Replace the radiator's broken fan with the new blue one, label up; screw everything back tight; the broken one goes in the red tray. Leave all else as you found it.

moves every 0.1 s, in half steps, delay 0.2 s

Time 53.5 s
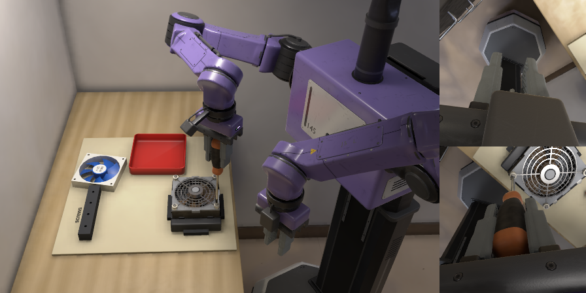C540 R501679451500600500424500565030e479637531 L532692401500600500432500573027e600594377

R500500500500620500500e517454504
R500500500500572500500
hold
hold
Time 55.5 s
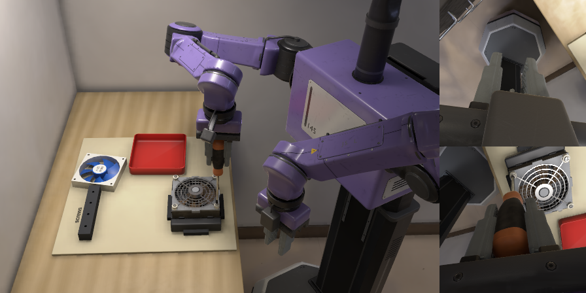C540 R502680451500600500400500496030e478644529 L532692401500600500432500573027e600594377

R500496500498384499500
R500488500
R500474500497470500500
R501462498
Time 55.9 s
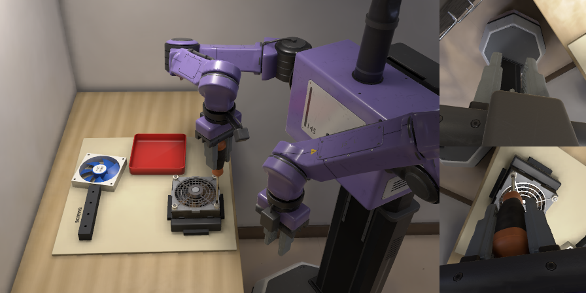C540 R501680451500600501430501429030e477653526 L532692401500600500432500573027e600594377

R501468498
R501480498500500500500
R500492500
hold
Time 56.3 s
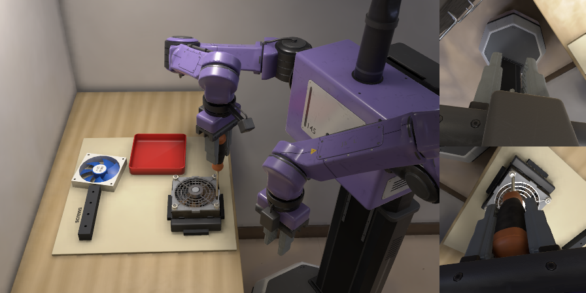C540 R501676451500600500436500424030e477651525 L532692401500600500432500573027e600594377

hold
hold
R500498500501546498500
R497498500503592500500e502464513
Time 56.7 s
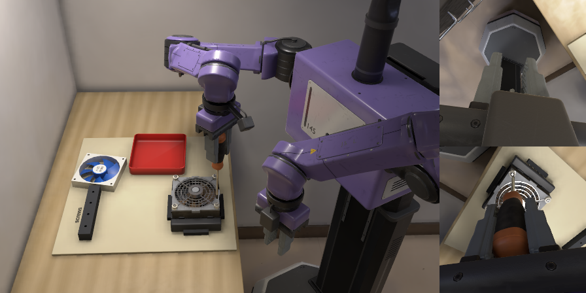C540 R501675451500600500435500424030e477651525 L532692401500600500432500573027e600594377

R494498500503634500500
R490498499502652501500
R487500500500656500500e509442526
R483498499499658502500e512442526
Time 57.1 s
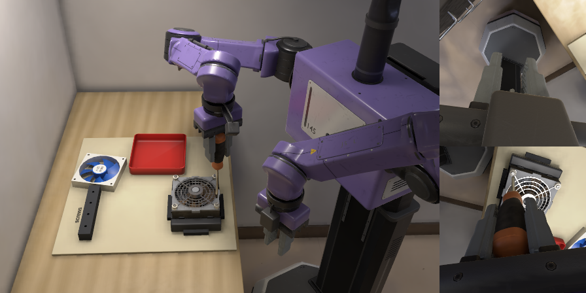C540 R501675451501600501409501459030e477647527 L532692401500600500432500573027e600594377

R480500499499658502500e513446524
R477500499499658502500e516444521
R473500498500658500500e516448519
R472498500500658500500e517450517
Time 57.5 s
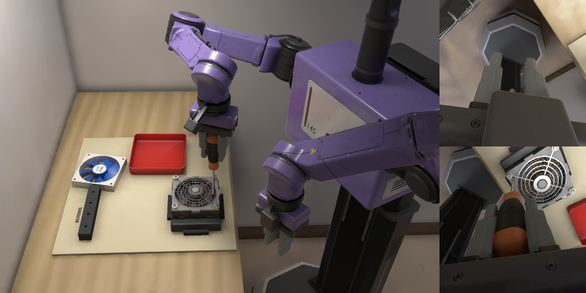C540 R498675451500600500409500540030e479637530 L532692401500600500432500573027e600594377

R469498500500658500500e520448514
R467500498500658500500e521448512
R467500498499658502500e522448508
R466500497500658500500e523450507
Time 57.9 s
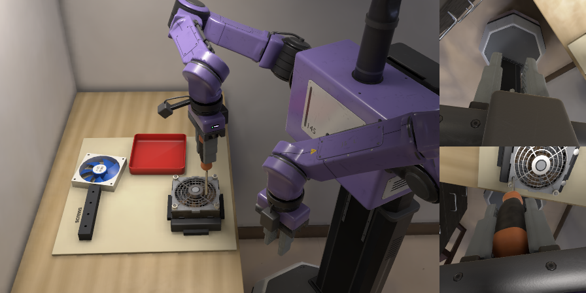C540 R494675451500600500469500595030e481630533 L532692401500600500432500573027e600594377

R466500497500658500500e524450502
R464500499500658500500e527450499
R464498499502660501500e527450496
R466500500502658501500e529450493
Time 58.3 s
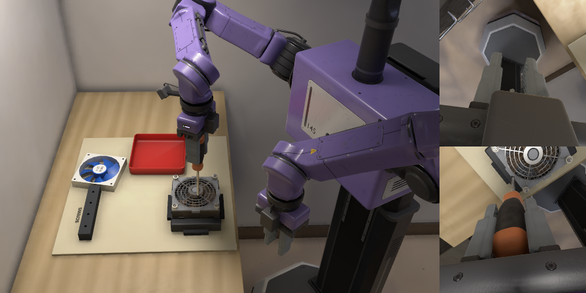C540 R489675450500600500549500587030e485622534 L532692401500600500432500573027e600594377

R467498498502658501500e530450489
R467500498500658500500e533450489
R469498500499658502500e536448486
R472500500499660502500e538448483
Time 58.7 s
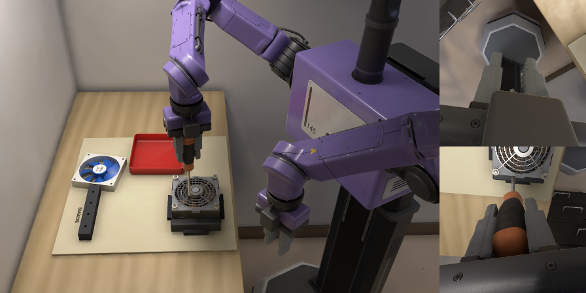C540 R484675450499600500598500522030e489614534 L532692401500600500432500573027e600594377

R473500501500658500500e541448480
R474500499500658500500e543450474
R477498499500658500500e546450471
R480498499502660501500e550450466
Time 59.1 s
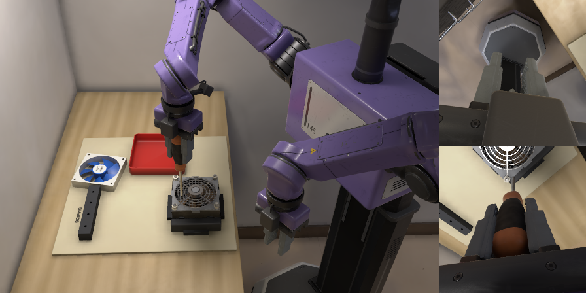C540 R479676450500600501581501442030e495606531 L532692401500600500432500573027e600594377

R486498498502660501500e554452464
R490498499500658500500e556454461
R493498499499658502500e560456459
R494498500499650502500
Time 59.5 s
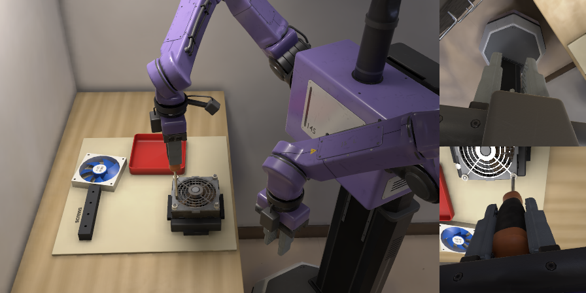C540 R476676450500600501511501401030e502599526 L532692401500600500432500573027e600594377

R497500500500612503500
hold
hold
R500500500500508500500
